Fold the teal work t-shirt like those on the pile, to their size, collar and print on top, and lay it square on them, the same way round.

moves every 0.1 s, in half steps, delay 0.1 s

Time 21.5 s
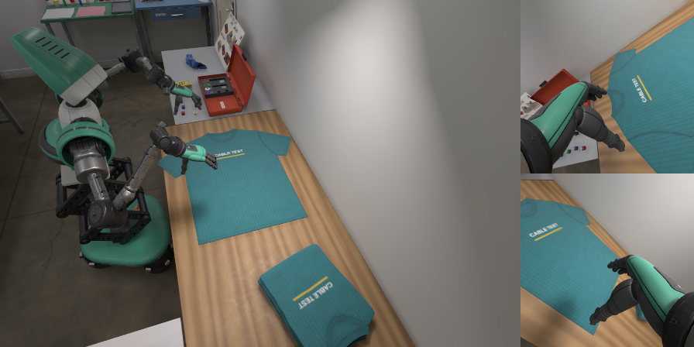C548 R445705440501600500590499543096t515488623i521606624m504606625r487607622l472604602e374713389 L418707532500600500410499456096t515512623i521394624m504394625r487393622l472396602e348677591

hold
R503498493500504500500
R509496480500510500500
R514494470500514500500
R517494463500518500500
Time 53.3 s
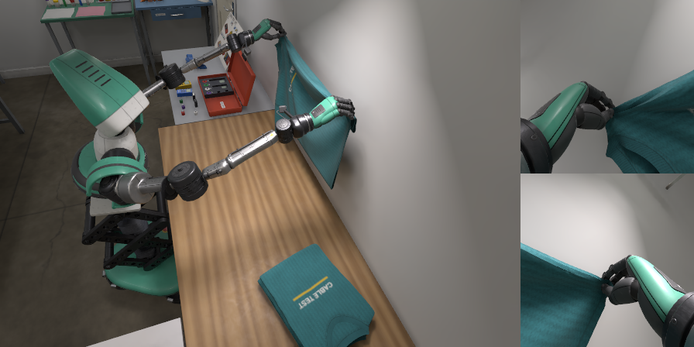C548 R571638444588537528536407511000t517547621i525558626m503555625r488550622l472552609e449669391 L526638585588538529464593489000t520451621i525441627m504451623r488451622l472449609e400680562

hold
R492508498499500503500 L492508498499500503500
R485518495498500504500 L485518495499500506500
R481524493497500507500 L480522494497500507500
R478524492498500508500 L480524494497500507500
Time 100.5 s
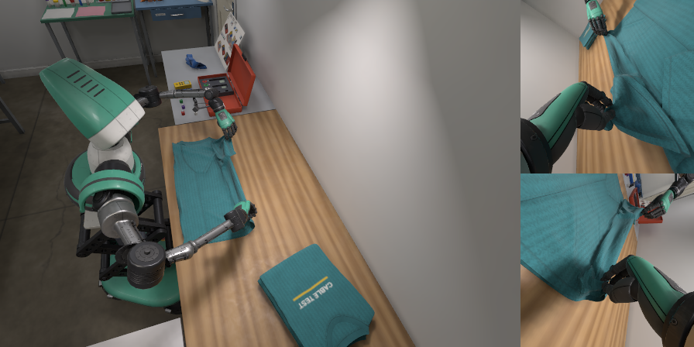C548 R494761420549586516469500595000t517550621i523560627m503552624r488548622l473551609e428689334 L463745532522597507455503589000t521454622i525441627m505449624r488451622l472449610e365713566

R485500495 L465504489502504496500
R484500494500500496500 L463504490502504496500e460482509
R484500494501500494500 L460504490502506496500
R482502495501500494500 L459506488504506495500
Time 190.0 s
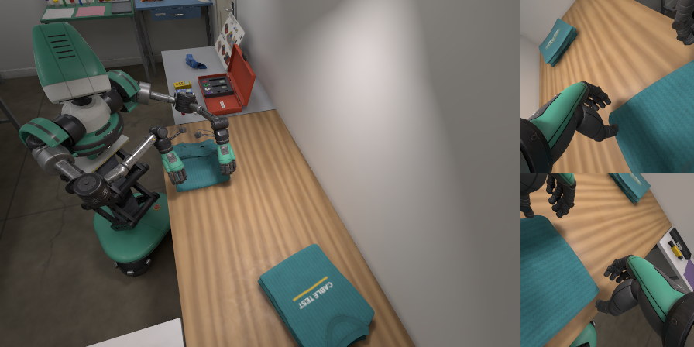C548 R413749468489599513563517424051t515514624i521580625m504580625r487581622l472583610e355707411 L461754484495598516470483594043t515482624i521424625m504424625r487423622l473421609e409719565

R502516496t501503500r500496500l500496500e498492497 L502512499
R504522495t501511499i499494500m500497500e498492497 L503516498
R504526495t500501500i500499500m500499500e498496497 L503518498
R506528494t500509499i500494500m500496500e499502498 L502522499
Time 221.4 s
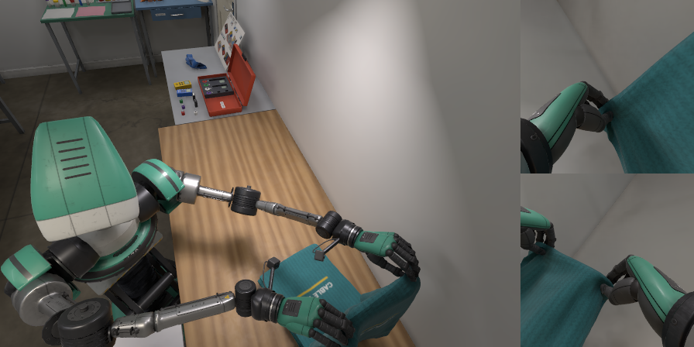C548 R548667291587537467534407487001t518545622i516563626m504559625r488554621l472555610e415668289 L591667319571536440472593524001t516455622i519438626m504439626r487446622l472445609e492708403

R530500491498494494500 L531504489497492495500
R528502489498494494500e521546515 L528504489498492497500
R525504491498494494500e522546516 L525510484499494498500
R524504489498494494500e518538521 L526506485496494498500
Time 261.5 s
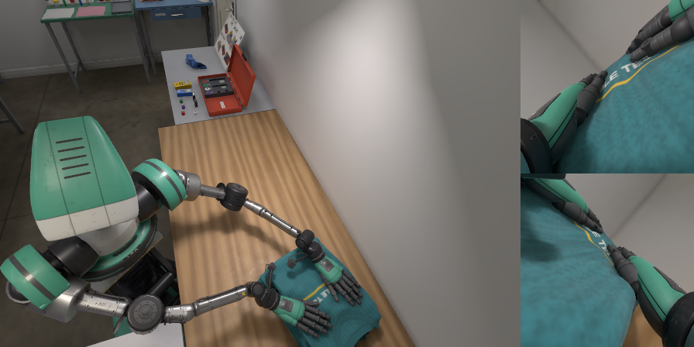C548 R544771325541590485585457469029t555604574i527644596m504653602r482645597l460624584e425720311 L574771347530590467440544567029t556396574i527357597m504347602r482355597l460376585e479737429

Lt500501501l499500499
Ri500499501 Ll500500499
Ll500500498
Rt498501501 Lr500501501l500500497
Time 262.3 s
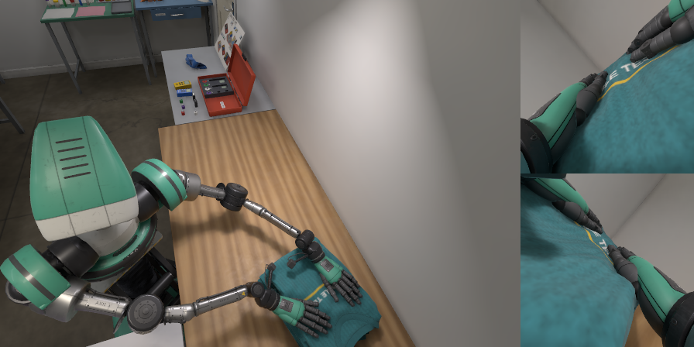C548 R544772325541590485585456469029t554604574i527643596m504653602r482645597l460624584e425720312 L574772347530590467440544567030t556397575i527357597m504347602r482355597l460378584e479737429

Rt502499500 Lt499500500l500500502
Ri499499501 Lr500501502
Rt501499500 Lt500499500l501501503
Ll501501503
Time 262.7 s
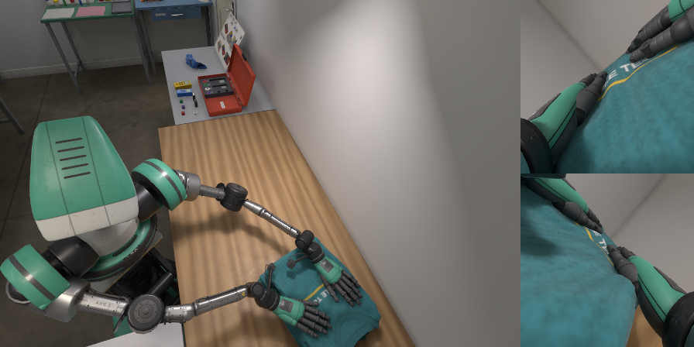C548 R544772325541590485584456469029t556604574i527644596m504653602r482645597l460624584e425720312 L574772347530590467440544567030t555396574i527357597m504347602r482355597l460376583e479737429

hold
Rt500500501i500499502
Ll500501500
Ll499499499
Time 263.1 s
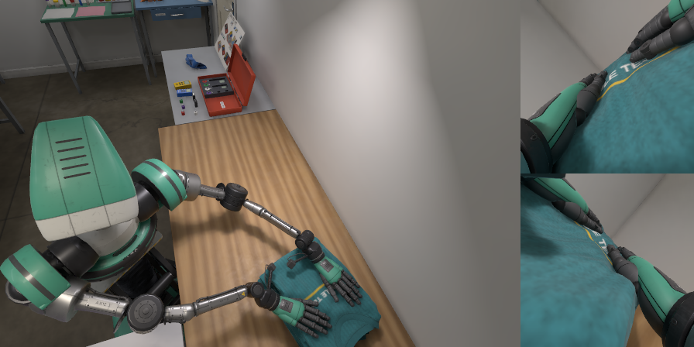C548 R544772325541590485584456469030t556604574i526644596m504653602r482645597l460624584e425720312 L574772347530590467440545567029t555396574i527357597m504347602r482355598l460377585e479737429

R500494500 L502494499t500500501
R500480500t501499501 L502484499l499499499
R501470497 L500474500l500499498
R501464497t501500500i501500500 L500466500t499500500r501500500
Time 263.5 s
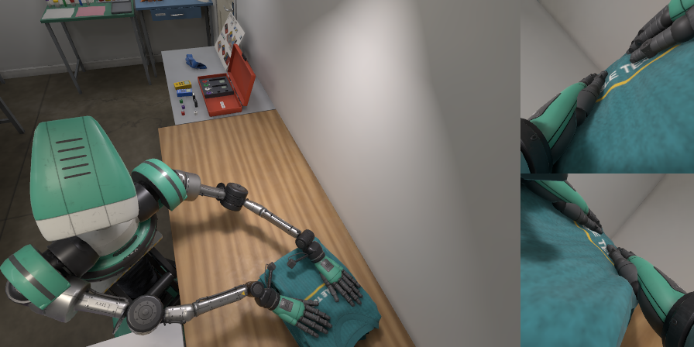C548 R544770325541590485585456469029t556604575i526643598m504653602r482645597l460624584e425719310 L574771347530590467440544567029t556396574i527357597m504347602r482355598l460376585e479737429

R498460501t499501499i501501499 L500460500t501500500r500500499
R498456501t500500499i500501499 L500458500t501500500l500499499
R500454500501500502500t498501500e504474483 L500458500
R498454501502500503500t499500500e505472485 L500460500501502502500r500499499
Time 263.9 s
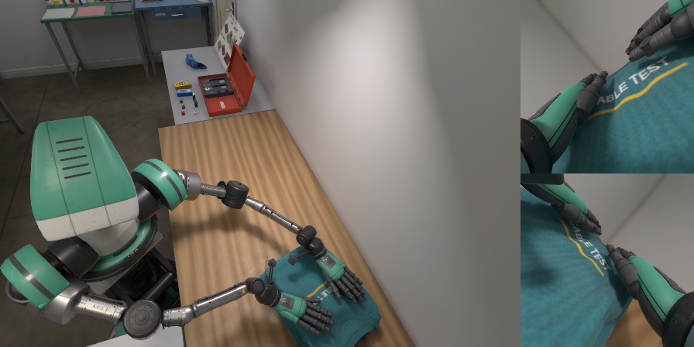C548 R544762325541590485585457469029t556604574i527644597m504653602r482645597l460624584e425716307 L574763347530590467440544567030t556396575i527357597m504347602r483356598l460378586e480735431

R494452499502502503500e501474483 L498458504501504502500l500499498
R489450498502502506500 L497456509501506502500
R482448497503502508500 L494458516504506502500
R476448496503502508500 L492456522504506502500l500499499
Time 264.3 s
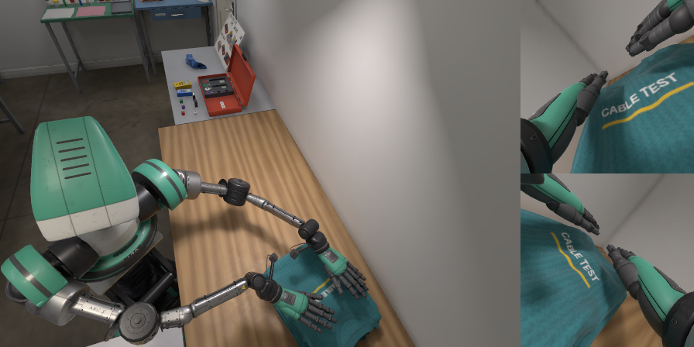C548 R543753324539591485585459468029t555604574i527644597m504653602r482645597l460624584e426710303 L574755347528590467441543568030t556396575i527357597m504347602r482355597l460377585e481731432

R472446494503502508500 L491456527502506503500
R468448494503502508500 L489456531503508505500
R466446496503500508500e493460467 L488456534503508505500l499499498
R466446496503500508500e492450469 L488456536504506502500
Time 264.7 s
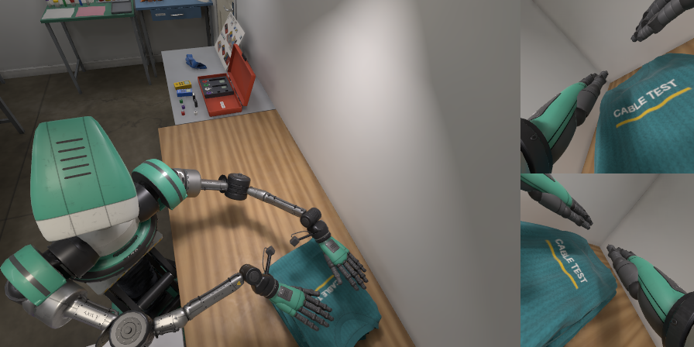C548 R537740324533594487587465465029t555604574i527644597m504653602r482645597l460624584e424706296 L572745353524592468444540573030t556396575i527357597m504347602r482355597l460377585e482727436

R468446494504502509500e491458475 L488454536504506502500
R469446496504502509500e493460481 L488456534503508505500l500499499
R472446497504502509500e493452485 L491456530505508504500
R474446493504502509500e492454488 L492454529505508504500l500498498
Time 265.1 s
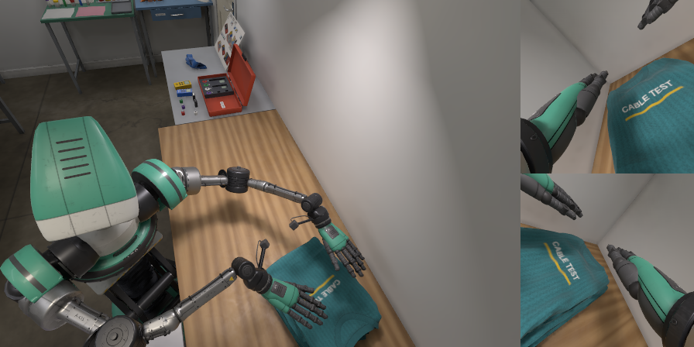C548 R529729323527596489589471464029t555604574i527644597m504653602r482645597l460624584e422696290 L569736361520593470447537577030t556396575i527357597m504347602r482355597l460378587e482723441

R472448494504502509500 L492456529505510504500l500498498
R473448496504502509500 L495458529507510503500
R476450496504502509500 L497460528508508505500
R476450496503500508500 L498460527506508506500
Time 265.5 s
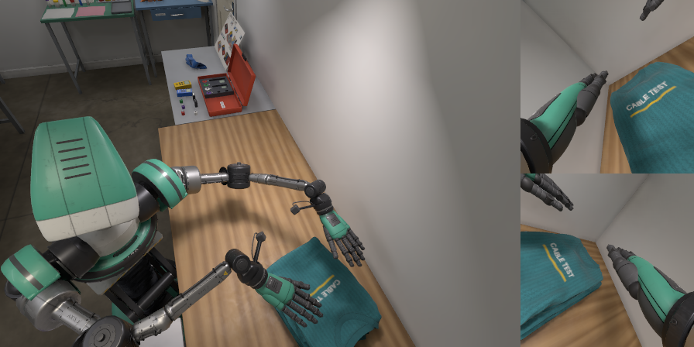C548 R523718322520598491590478462029t555604574i527644597m504653602r482645597l460624584e420688288 L568726367517595473452532582030t556396575i527357597m504347602r482355597l460376584e483718442

R476452496503500508500 L500462526505508504500l500501500
R476456496503502508500 L499464524507508503500
R478458495503502508500 L499466524507506503500l500501501
R479460497503502508500 L501466523505506504500
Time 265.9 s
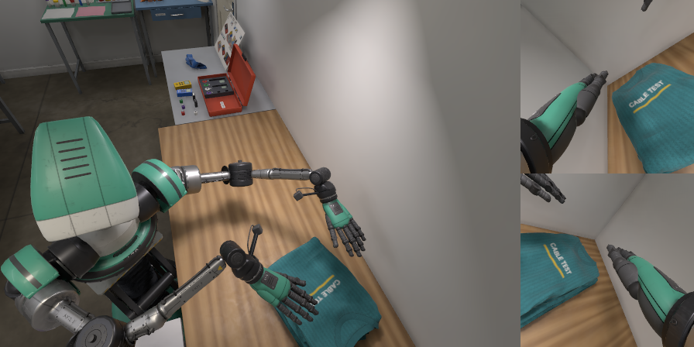C548 R518708321515599493591484461029t555604574i527644597m504653602r482645597l460624584e419684287 L568718373512596476457527586030t556396575i527357597m504347602r482355597l460377584e486714440

R481464496504502507500e492474498 L501470521505506504500
R482466497503500505500e494478499 L500472519504506502500
R483468496502500506500e497484502 L499476517504506502500
R485474498e498490501 L501478516504506502500
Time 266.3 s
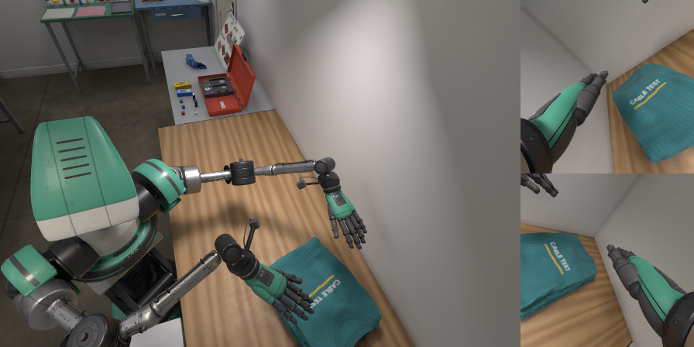C548 R513700320510599496591489459029t555604574i527644597m504653602r482645597l460624584e418679287 L568712378509597479460523589030t556396575i527357597m504347602r482355597l460377585e488709437

R490482499501500502500e497490499 L500484512
R497496499501500502500
hold
hold
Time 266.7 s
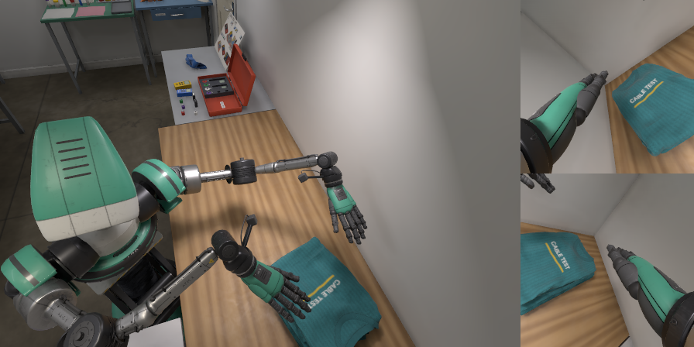C548 R511696320508600496591492459029t555604574i527644597m504653602r482645597l460624584e417677287 L568708381508598480462521590030t556396575i527357597m504347602r482355597l460377585e489706436

hold
hold
Lt501501500i500501501
Lt515514508i498507508m500505505r500501502
Lt522541526i497518517m500518514r501509509l501502503
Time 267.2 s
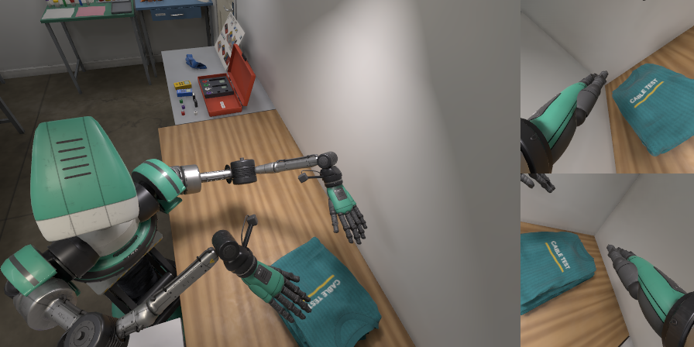C548 R511696320507600496591492459029t555604574i527644597m504653602r482645597l460624584e417678287 L568709381508598480462521590030t556396575i527357597m504347602r482355597l460377585e488706436

Lt507571542i495526521m500531519r503517515l505507509
Lt467589543i496526518m499532516r504526518l509514514
Lt444578526m499525510r504527515l510515513
Lt452546509i499512506m500518504r502521509
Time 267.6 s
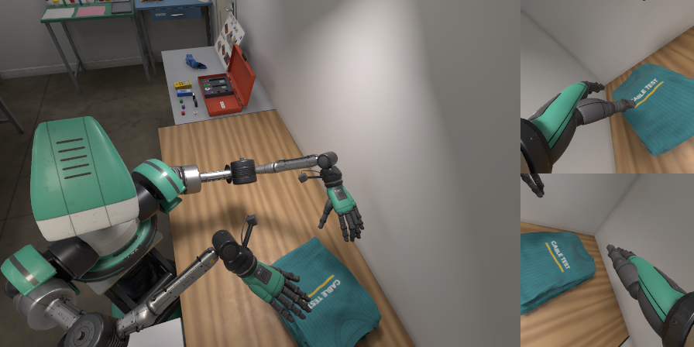C548 R511696320507600496591492459029t555604574i527644597m504653602r482645597l460624584e417678287 L568709381508598480462521590079t557476622i522385620m504380622r486376615l467387596e488706436

Lt475525498r501512504l503506504
hold
Rt502499500i500499501l500501499 Lt493505498l501501501
Rt516486508i499492508m500496505r500498501
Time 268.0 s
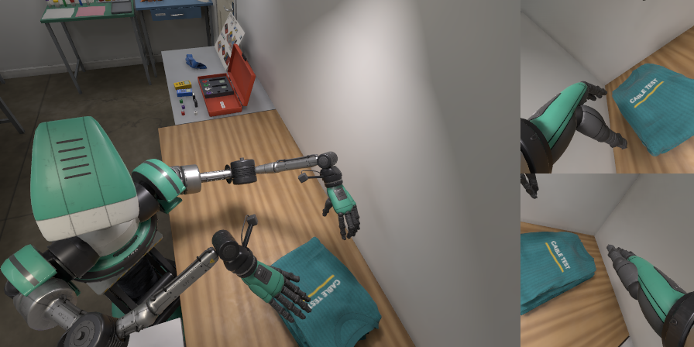C548 R511696320507600496591492459029t555604574i527644597m504653602r482645597l460624584e417678287 L568709381508598480462521590096t520511623i521396625m504393625r487393621l471395602e488706436

Rt523459526i497485514m500483514r502491509l502498503
Rt507429542i495470522m499473518r503483514l505492510
Rt466411543i496470519m500462517r504472519l509485515
Rt444422526m500472510r503479513l510484514
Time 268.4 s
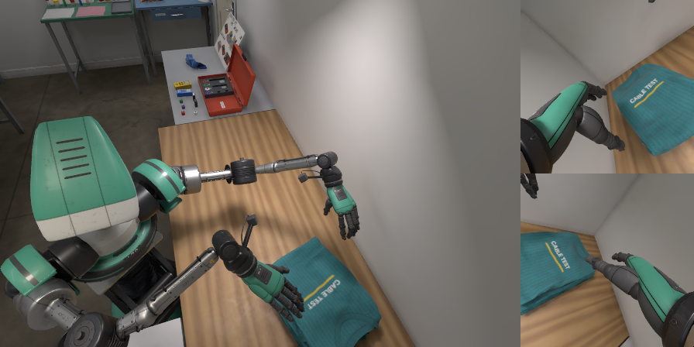C548 R511696320507600496591492459058t575554607i523622616m504632618r484633609l463619590e417678287 L568709381508598480462521590096t515512623i521396625m504394625r487393621l472395602e488706436

Ri499490505m500482505r502484508l507489509
Rt475476498m500492502r501488504l504493505
Rt491490498
Rt493496499m500498500l501499501
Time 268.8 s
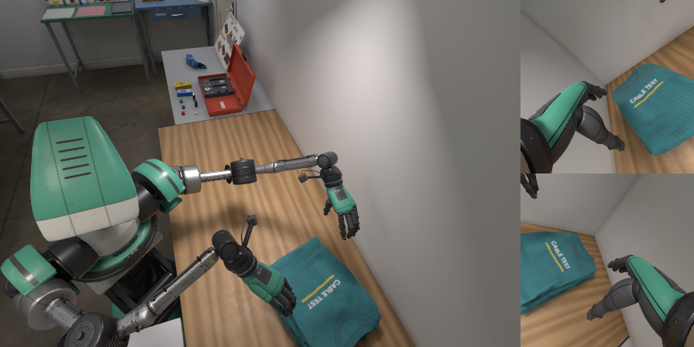C548 R511696320507600496591492459096t521490624i521606624m504607626r487610620l471605602e417678287 L568709381508598480462521590096t515512623i521396625m504394625r487393621l472395602e488706436

Rr500499501
hold
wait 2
R497498499 L497498499
R490498499 L486496504
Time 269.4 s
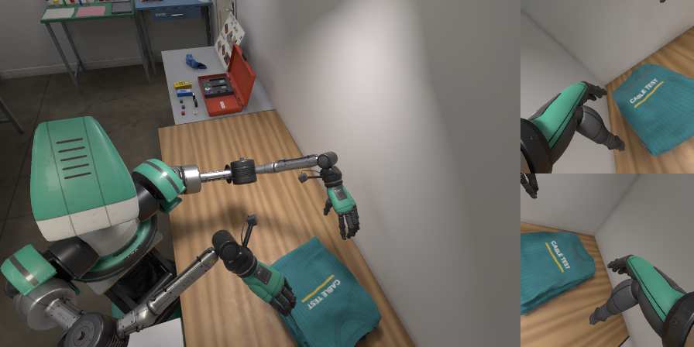C548 R511696320507600496591492459096t516488623i521606624m504606625r487607622l472604602e417678287 L568709381508598480462521590096t515512623i521396625m504394625r487393621l472395602e488706436

R481498500499500498500 L473494510502498499500
R474498500 L463490517
R469498501499498498500 L456488516500498500500e476502551
R467500500499498498500 L450488518
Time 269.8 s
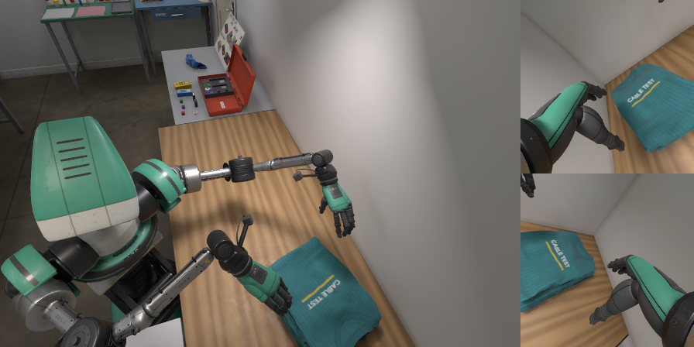C548 R508696320508600496591491459096t516488623i521606624m504606625r487607622l472604602e416678284 L563708382509598481462521590096t515512623i521396625m504394625r487393621l472395602e486708442

R464500499501498497500 L446488520500496500500
R462498500501498497500 L443486522
R460498500498496497500 L441486523498498501500
R458498501 L440486524498498501500
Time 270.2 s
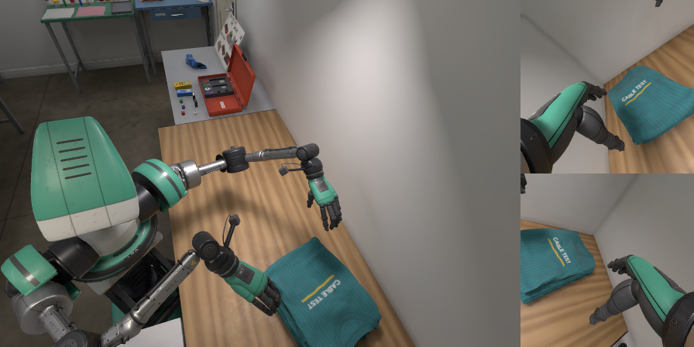C548 R501696320511599496591489461096t516488623i521606624m504606625r487607622l472604602e412679278 L552705387510598481459521589096t515512623i521396625m504394625r487393621l472395602e479707455

R458500501499498498500 L437484521500498500500
R460498500499498498500 L436484519503498501500e414378569
R460498500499496498500 L438484518501498502500e416388547
R461500499499498498500 L442484525498496501500
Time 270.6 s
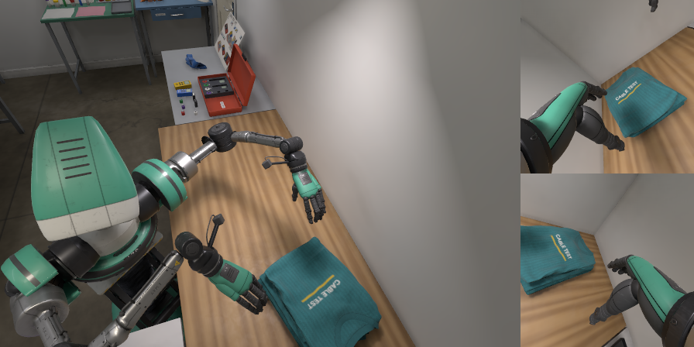C548 R492696321513599495592486463096t516488623i521606624m504606625r487607622l472604602e407680272 L539703392510598482458520588096t515512623i521396625m504394625r487393621l472395602e464689470

R464502499499498498500 L446492523
R468498502499498498500 L452490521498498501500
R469498501499498498500e479496482 L455490519500498500500
R474500500499498498500 L460490516500498500500
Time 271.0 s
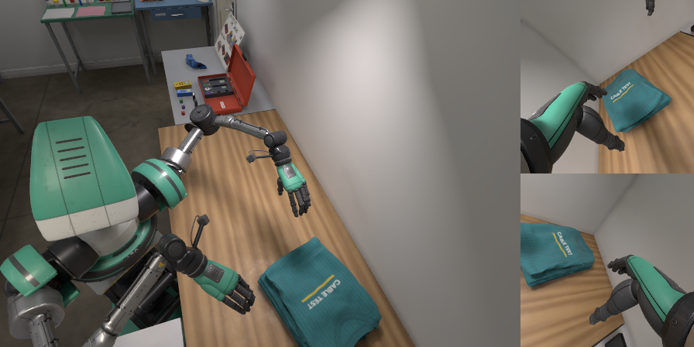C548 R484696320515599494592484465096t516488623i521606624m504606625r487607622l472604602e403680268 L527700396510598482456521587096t515512623i521396625m504394625r487393621l472395602e448676476

R478500500 L467492512500498500500
R488498500 L481494507
hold
hold
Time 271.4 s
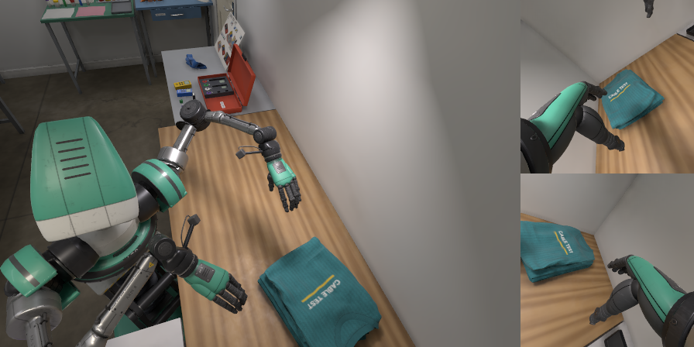C548 R479696320516598494592483466096t516488623i521606624m504606625r487607622l472604602e400680266 L520699399511598482454521586096t515512623i521396625m504394625r487393621l472395602e441674479

hold
hold
hold
hold
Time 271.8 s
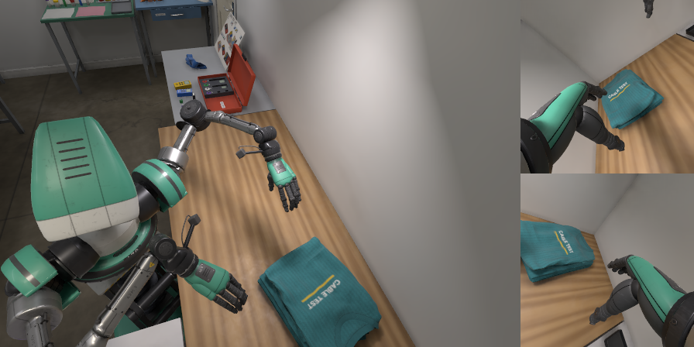C548 R480696320516599494592483466096t516488623i521606624m504606625r487607622l472604602e400680266 L520699399510598482454521587096t515512623i521396625m504394625r487393621l472395602e441674479

hold
hold
hold
hold
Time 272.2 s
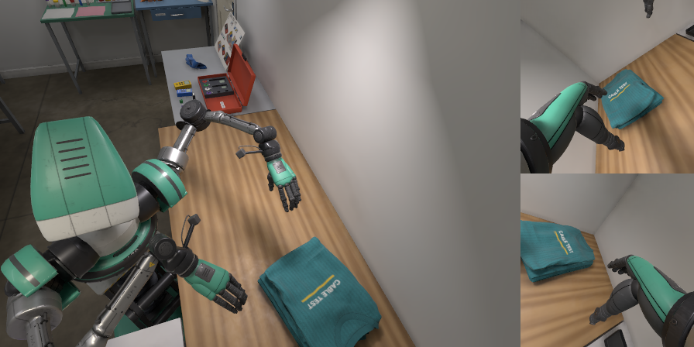C548 R480696320516599494592483466096t516488623i521606624m504606625r487607622l472604602e400680266 L520699399510598482454521587096t515512623i521396625m504394625r487393621l472395602e441674479

hold
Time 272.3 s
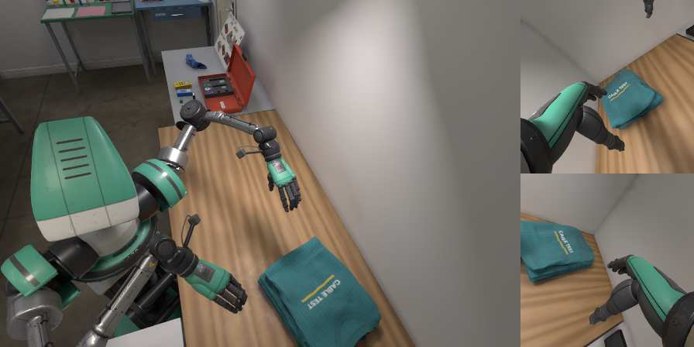C548 R480696320516599494592483466096t516488623i521606624m504606625r487607622l472604602e400680266 L520699399510598482454521587096t515512623i521396625m504394625r487393621l472395602e441674479

hold
hold
hold
hold
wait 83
done
